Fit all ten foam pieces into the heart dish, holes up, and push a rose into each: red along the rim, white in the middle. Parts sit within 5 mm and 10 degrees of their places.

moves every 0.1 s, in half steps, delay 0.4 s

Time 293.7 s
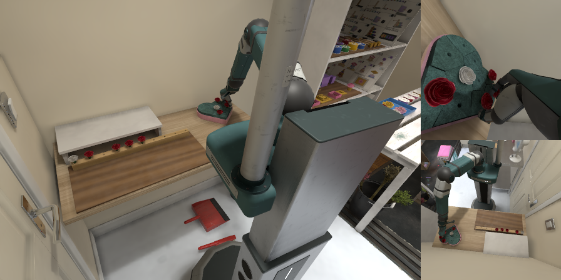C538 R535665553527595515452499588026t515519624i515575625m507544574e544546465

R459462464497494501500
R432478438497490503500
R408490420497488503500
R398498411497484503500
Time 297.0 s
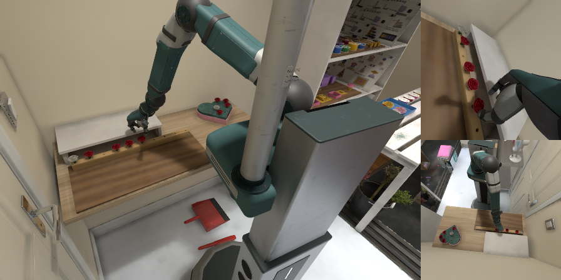C538 R428656461506599514407500536026t515519624i515575625m507544574e490526423

R501524503
R502514501
hold
hold
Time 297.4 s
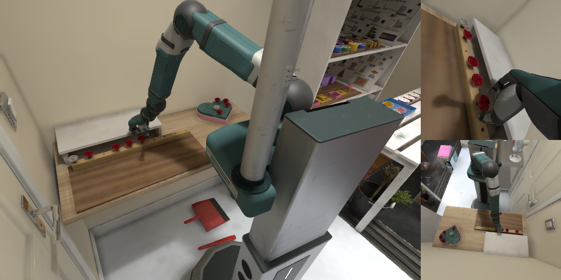C538 R429663462506599515407500536030t515516624i515577625m507544574e488531425

Rt500506500i500494500
Rt500512500i500488500
Rt500502500i500498500
Rt500503500i500498500m500500498
Rt501504500i501496499m500500497
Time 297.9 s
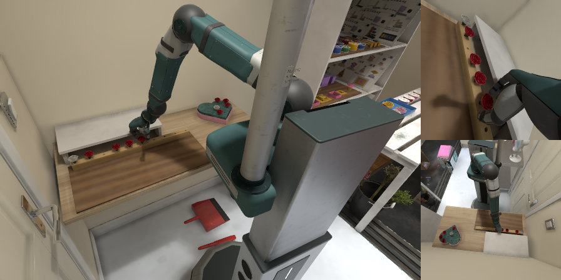C538 R429665462506599515407500536029t515516624i515577625m507544574e487534426

R500490500m500500497
R500478500m500500497
R500460500t500504499
R500446500m500500498
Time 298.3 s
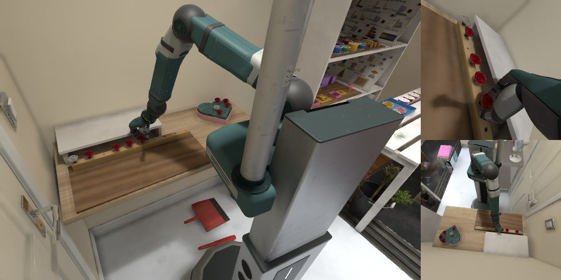C538 R429665462506599515407500536021t515522624i515572626m507544573e487534426

R499436502
R505434504500502500500
R529440522498508499500
R556452543498514499500
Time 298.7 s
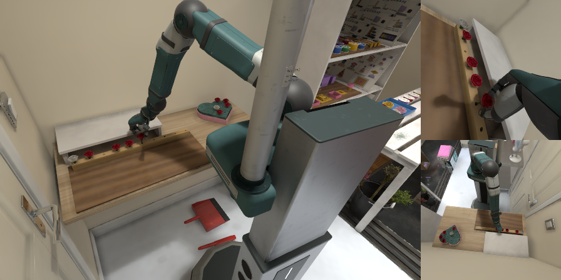C538 R429660462506599515407500536019t515523624i515571625m507544570e489531425

R584470565500520500500
R604488581500524500500
R612500588501526498500
R616502591501528498500
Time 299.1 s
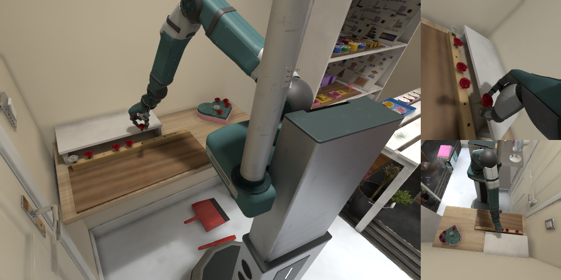C538 R432647465506599514408500540019t515524624i516571625m507544569e494521423

R616500590500530500500
R618500590500530500500
R619498593501530498500
R618500592501528498500
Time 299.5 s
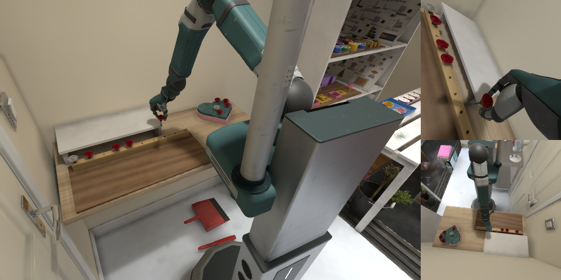C538 R453645480508599513416500555018t515524624i516570625m507544569e504515429

R618500592501528498500
R620500591500528500500
R620500591500528500500
R620500591502528501500
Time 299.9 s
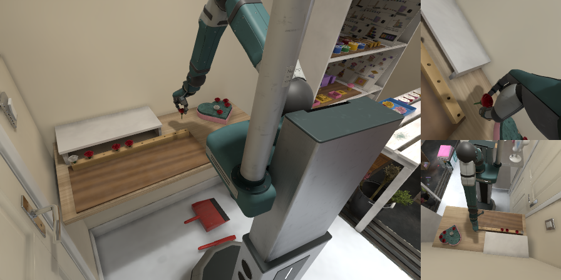C538 R479644500511599510432500573018t515524624i516570625m507544569e518514440

R620500591502526501500
R618500590501526498500
R615500587501524498500
R607504578500522500500
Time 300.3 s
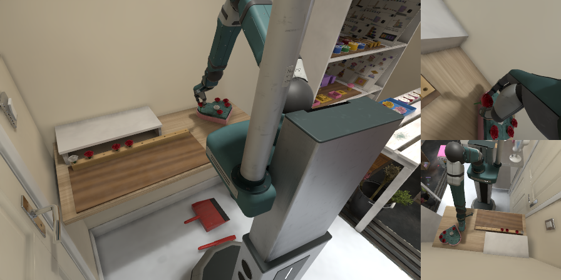C538 R499644515513599508446501584018t515524624i516570625m507544569e527516446

R580522557502516501500
R548540534503508499500
R520546515
R509538505
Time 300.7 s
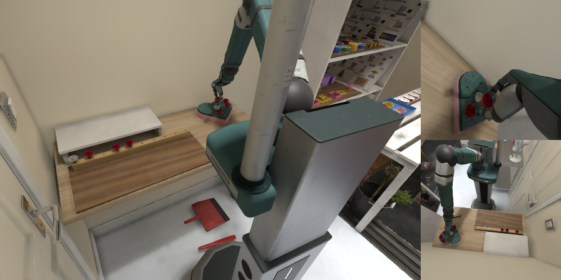C538 R522645533514599505461500592018t515524624i516570625m507544569e538520453

R503522499500500500500
R500508500
hold
R500500500
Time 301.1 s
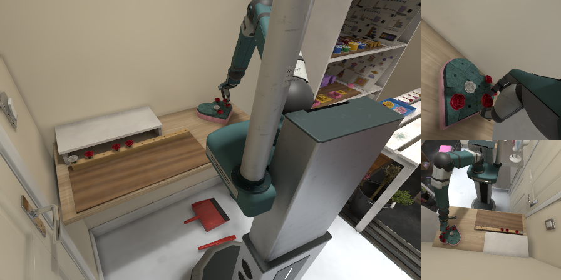C538 R531652539515599505467500594018t515524624i516570625m507544569e544528458

hold
hold
hold
R500502500501498498500
R498506499503494497500
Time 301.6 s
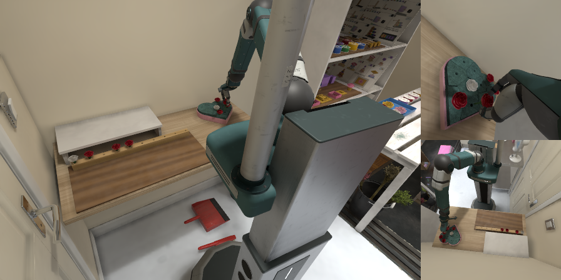C538 R531654539515599505467500594017t515524624i516570625m507544569e544530459

R498508499504492495500
R501508498504492495500
R501512498501494496500
R500518500
R499522502
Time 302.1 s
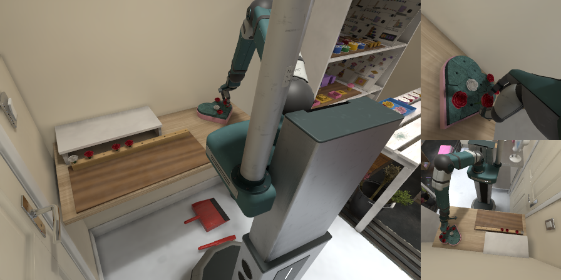C538 R531654539516599506465500594017t515524624i516570625m507544569e543530459

R500524500
R501528498
R501530498
R500526500
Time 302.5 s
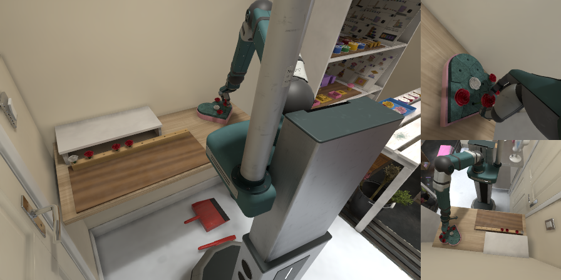C538 R531657539519598508461500592017t515524624i516570625m507544569e543532460

R501518503
R500510500
R501504498502500501500
hold
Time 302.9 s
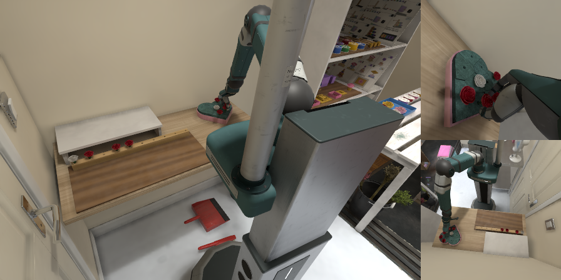C538 R532663539519598508461500592017t515525624i516570625m507544569e543537462

hold
hold
Rt500501500i500499500
Rt500499500i500501500
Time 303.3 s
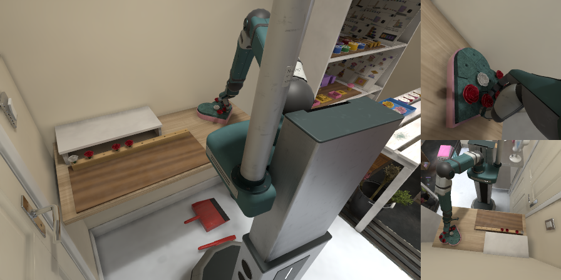C538 R532665539519598509461499592017t515525624i516570625m507544569e543539463

Rt500496500i500503500
Rt500496500i500504500
hold
R500498500t500498500i500502500m500500502
Rt500498500m500500504
Ri500501500
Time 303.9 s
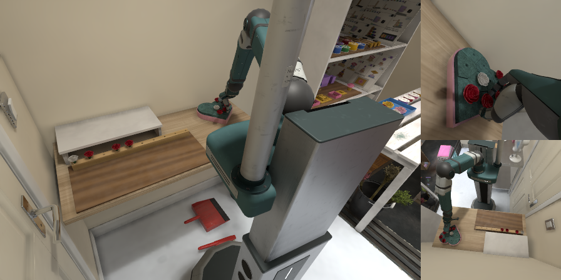C538 R532665539519598509461499592022t515522624i516572625m507544569e543539463

Rm500500503
R500498500
R500484500t500499500
R500468500
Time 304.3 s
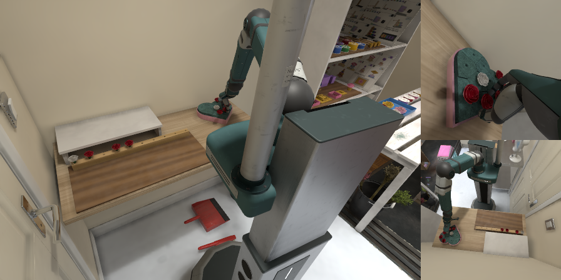C538 R532665539519598509461499592025t515519624i516574625m507544572e543539462

R500452500
R495446496
R471456478498494499500
R441470456498488499500
